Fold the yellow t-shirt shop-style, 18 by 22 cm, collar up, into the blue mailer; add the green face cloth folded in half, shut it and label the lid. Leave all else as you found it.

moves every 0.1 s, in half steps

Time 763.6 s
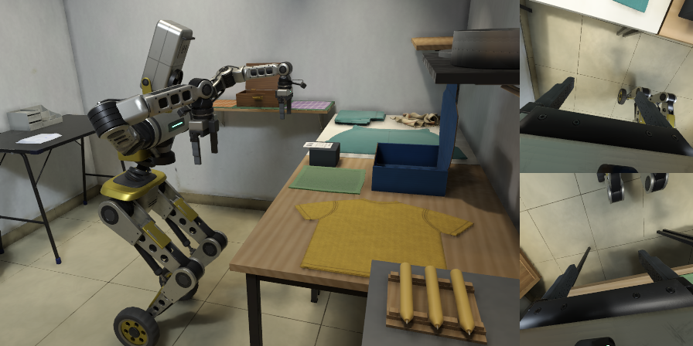C520 R453595555500600500533500595110e397552511 L527599720500600500468500405110e458553740

hold
B500500498
B501500491
B502500482
B503500473
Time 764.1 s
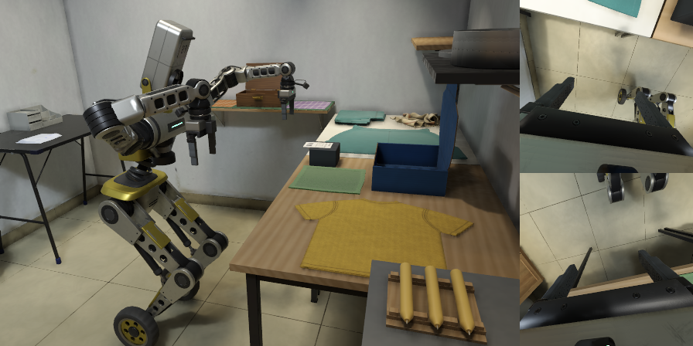C520 R451595553500600500536500593110e394552511 L530599715500600500464500407110e461553738

L501500499 B503500465
R499500499 B504500457
B505500450
L500500497 B505500443
B505499437
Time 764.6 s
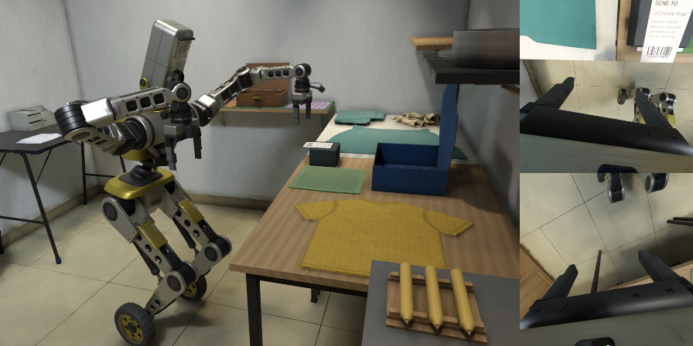C520 R437595542500600500553500585110e375552511 L545599686500600500447500415110e480553723

B506499431
B507500427
L501500499 B507500424
B508499421
R499500499 B508499419
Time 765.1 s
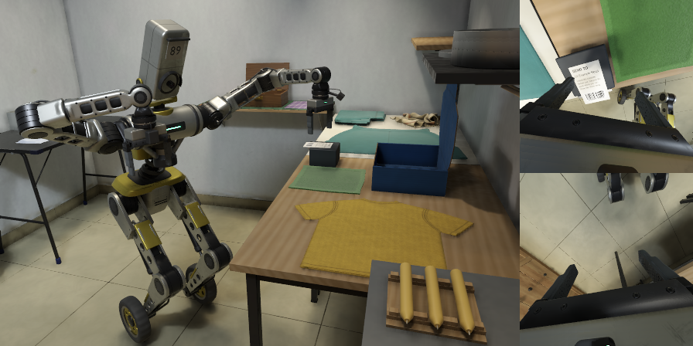C520 R412595531500600500575500566110e345552518 L557599638500600500425500433110e505552693

B508500419
R499500501 B507500419
B507499420
B507499423
B507499427
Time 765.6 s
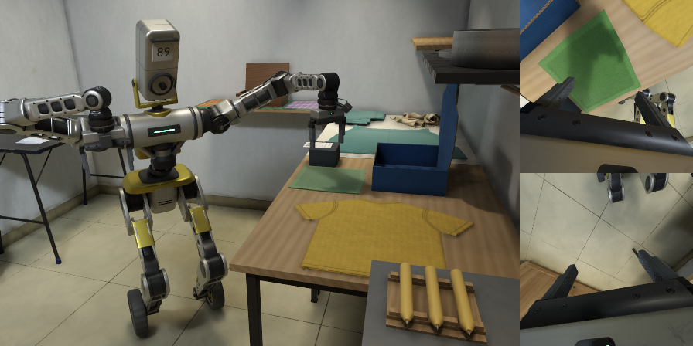C520 R383595527500600500591500541110e315552536 L554599586500600500409500459110e521552654

B506500430
B506500435
B506500441
R501500499 L501500501 B505500448
B504500455
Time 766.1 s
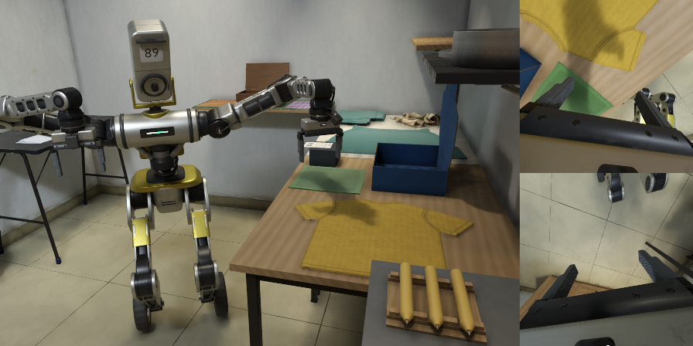C520 R362595530500600500598500519110e297552555 L542599549500600500402500480110e524552621

B503500463
B503500471
L501500501 B502500480
R503500500 B501500488
L502500504 B502500496
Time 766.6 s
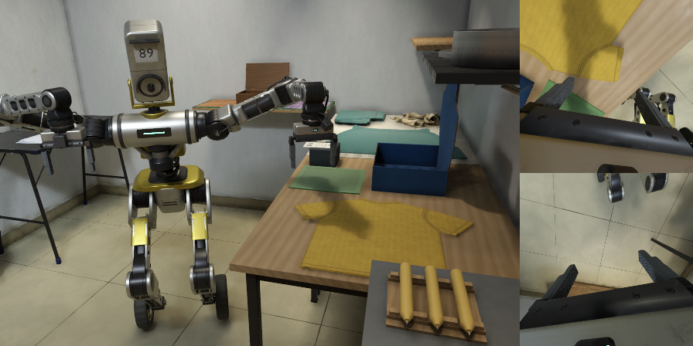C520 R355595533500600500599500511110e291552564 L535599537500600500401500489110e524553608

B510500500
B523500501
B537500500
B548500499
L500502497 B555500499
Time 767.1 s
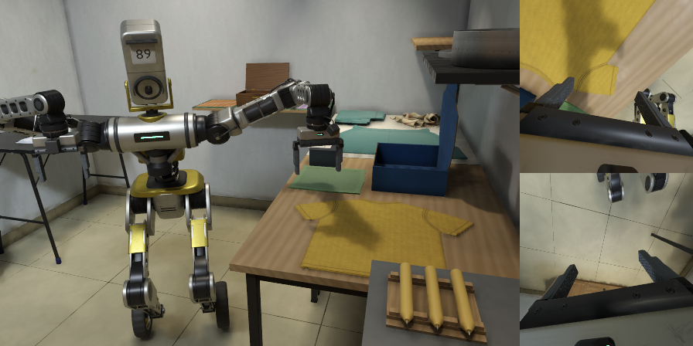C520 R357595515500600500599500511110e293552549 L537599520500600500401500489110e526553594

B560500499
B561500500
B560500500
B555499499
B547499499
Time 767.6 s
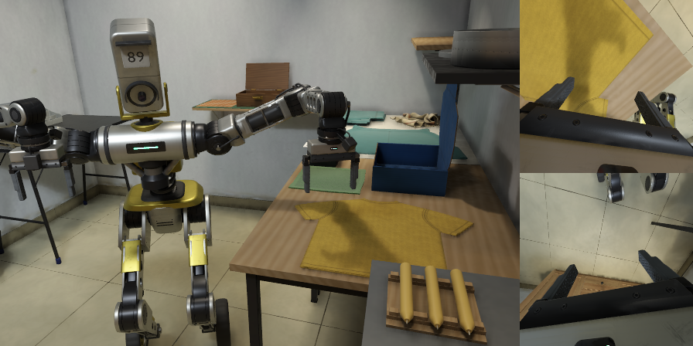C520 R360595483500600500599500511110e296552517 L541599487500600500401500489110e529553561

B536500500
B524501500
B511500500
B502500503
B499500510
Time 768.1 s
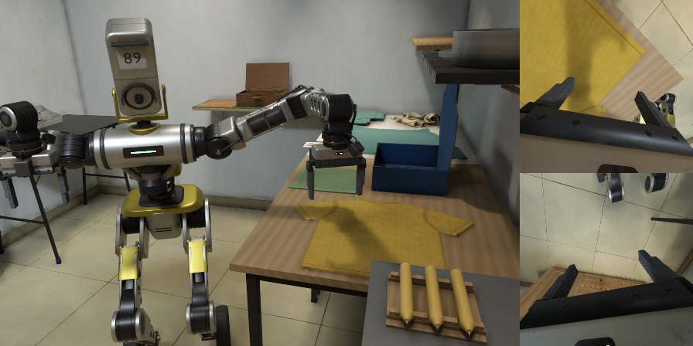C520 R362595474500600500599500512110e297552506 L542599480500600500401500488110e530553550

B501500519
B503500529
R501500499 L501500501 B504500537
B505500544
B506500551
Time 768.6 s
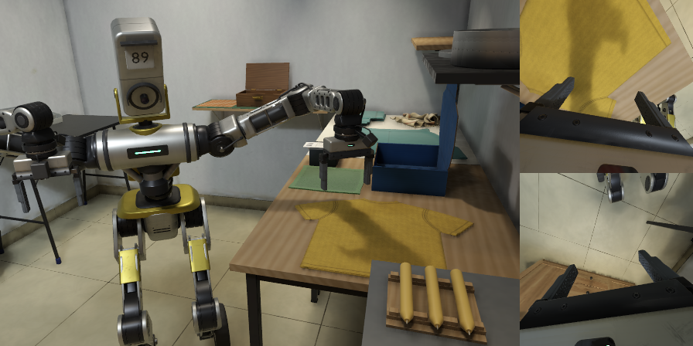C520 R375595468500600500597500525110e305552492 L553599497500600500403500475110e532553563

L500500500 B506500558
B506500564
L500500503 B506501569
B507501574
R503500500 B507501577
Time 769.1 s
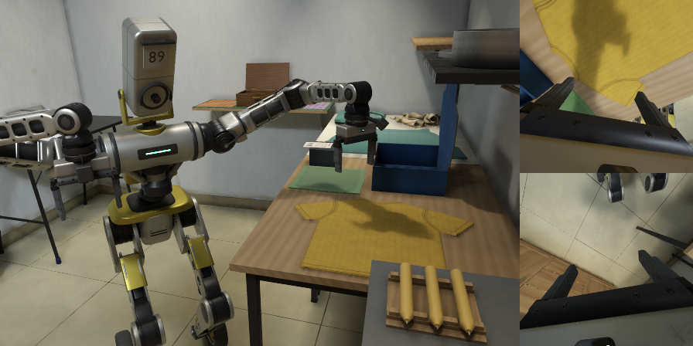C520 R402595459500600500587500549110e328552466 L566599534500600500413500451110e529553591

B508500579
B508500581
L500500500 B508501582
B507501581
B507501579
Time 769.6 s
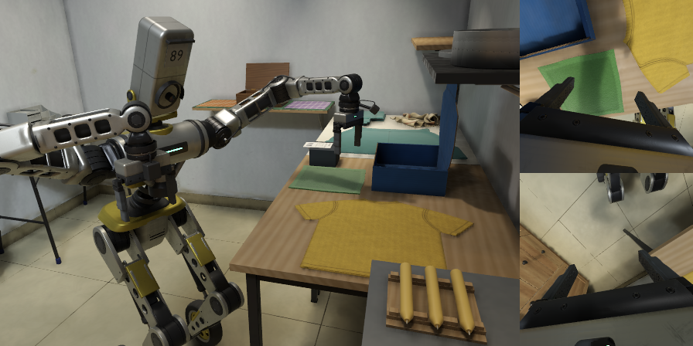C520 R436595459500600500568500573110e363552443 L569599580500600500432500427110e516553624

B507500577
B507500574
B507500570
B506501564
R499500499 B506501558
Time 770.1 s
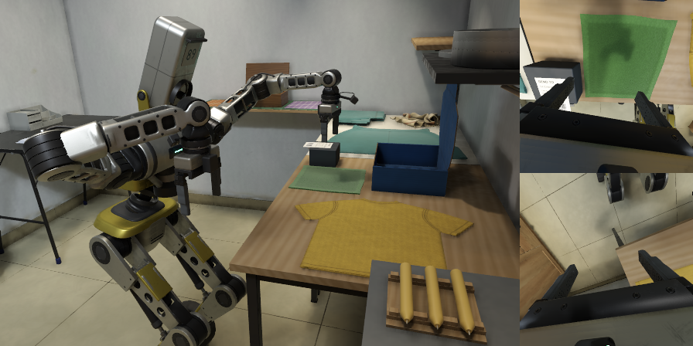C520 R463595467500600500547500588110e399552432 L560599619500600500454500411110e497553648

B505500552
L501500499 B504500545
B503500537
L501500499 B503500529
B502500520
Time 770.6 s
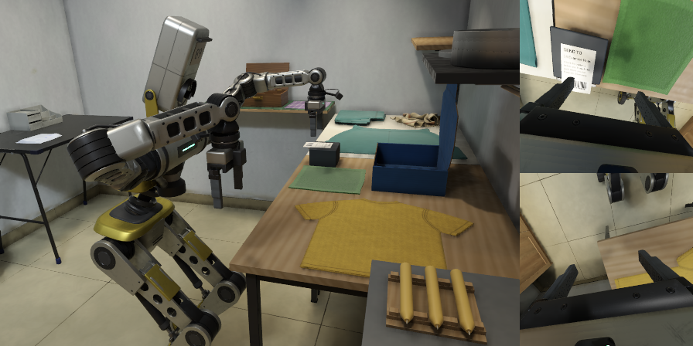C520 R477595475500600500533500594110e420552430 L551599639500600500467500406110e483553659

R499500499 B501500511
L500500497
hold
hold
hold
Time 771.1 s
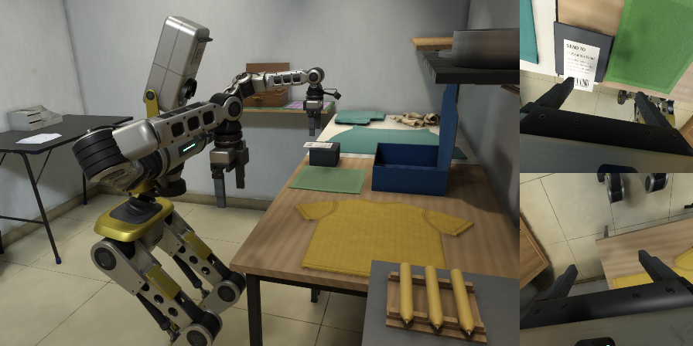C520 R478595475500600500532500595110e423552430 L551599640500600500468500405110e482553660

R522502494500514500493 L495498485500504500494
R543504486500530500487 L493496469500508500488
R550506484500534500500 L493494461500510500500
R550508484500534500493 L492494462500510500494
R549510486500534500500 L492494462500510500500
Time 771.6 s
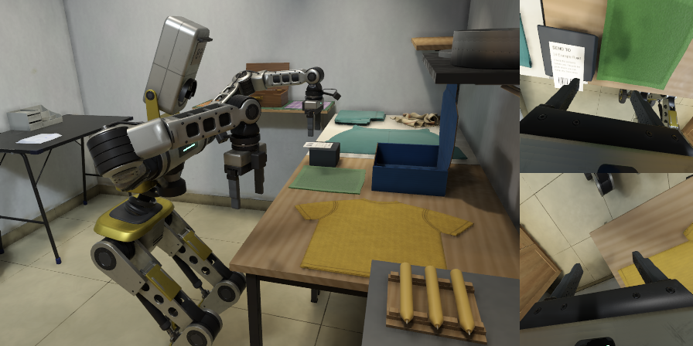C520 R490597471499600500556500583090e429551432 L549598632500600500461500408092e482551659

R546512486499534499493 L492496462500510500495
R545512487499536499500e523490513 L492496462500510500500
R542514487500536500494 L492494462499510501494
R542514487501534499500 L492494462499510501500
R539516487500534500493 L492494465500508500494
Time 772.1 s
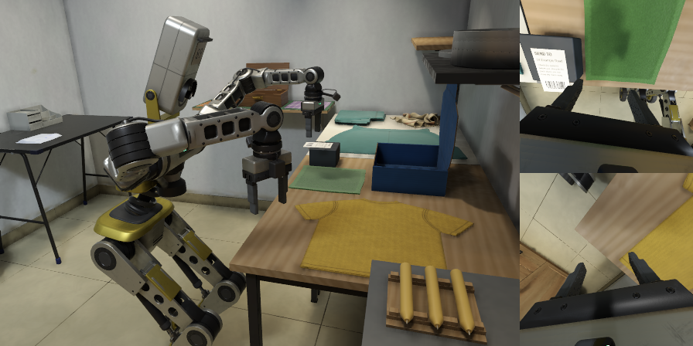C520 R501600468500600500580500560070e436550436 L546596621500600500452500412075e483548656

R538516489499534499500 L492494462500508500500
R536518490499534499495 L492496462500510500494
R534520490500534500500 L492496462500510500500
R534520490501534499494 L493494463499510499494
R532522492501534499500 L493494463499510499500
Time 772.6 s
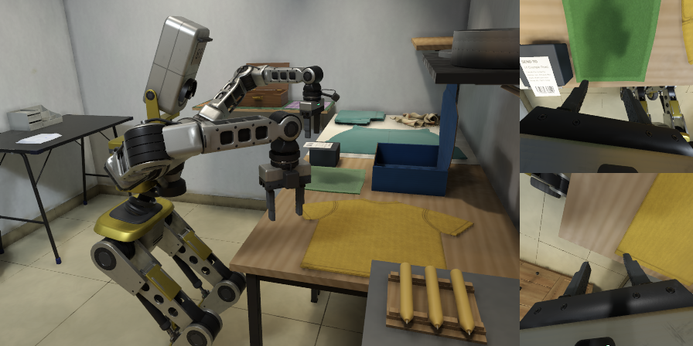C520 R511606465500600500595500531059e443551439 L544595611501600500445500417063e485545653

R531524490500534500495e519500512 L490494464500510500494
R531528490500534500500 L492494462499510501500
R528530491500534500495 L492494462499510501495
R527534492499532499500 L492496462500508500500
R527536492499534499494 L492496462500508500494
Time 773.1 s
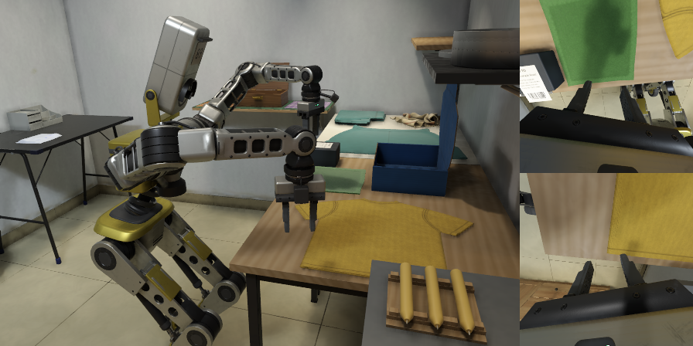C520 R519614462500600500600500499043e449553442 L542593601500600500438500422046e487541648

R525536494500534500500 L493494463500510500500
R522538494500534500495 L492494465500510500494
R522540494500534500500 L490494464500510500500
R520538494500532500500 L492496465500510500500
R511524497500520500500 L496498477
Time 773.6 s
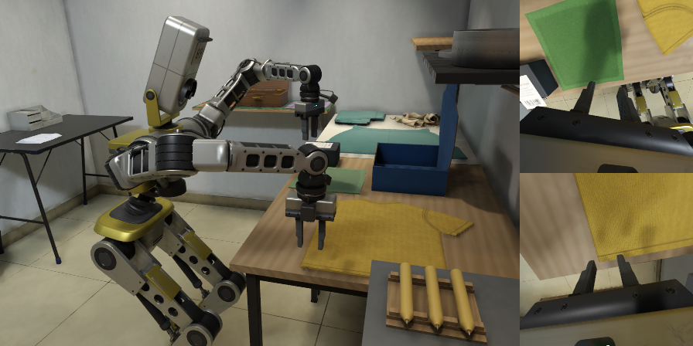C520 R525624461499600500595501468038e455558444 L540592591500600500431500428040e489538643

hold
hold
hold
hold
L500500503
L499498507499498499500
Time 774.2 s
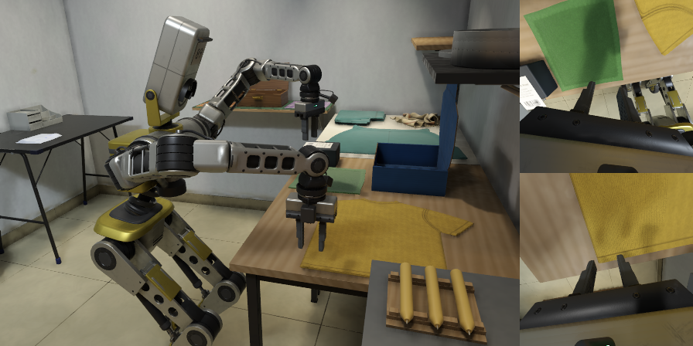C520 R525624461500600500595500467038e456558444 L540592591500600500431500428040e489538643

L500496514499494499500
L499494521499492499500
L499494527496488499500
L498492534494486497500e478506526
L497494541494484497500e473508529
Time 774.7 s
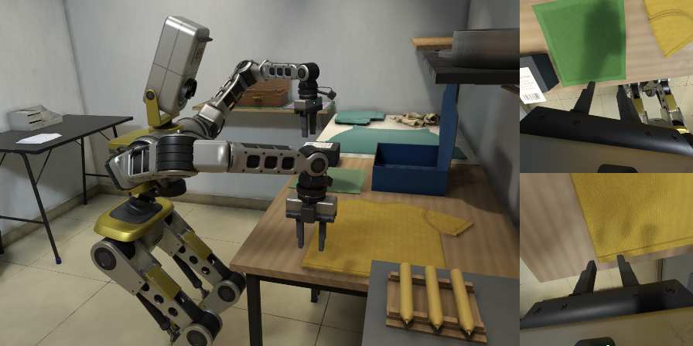C520 R525624461500600500595500467038e456558444 L539590598502600497437499422040e485539648

L494494544491482497500e471514533
L493496546490482499500e470520538
L492500547490480499500e470524541
L489504547487480499500e469530542
L487508543486480500500e466536542
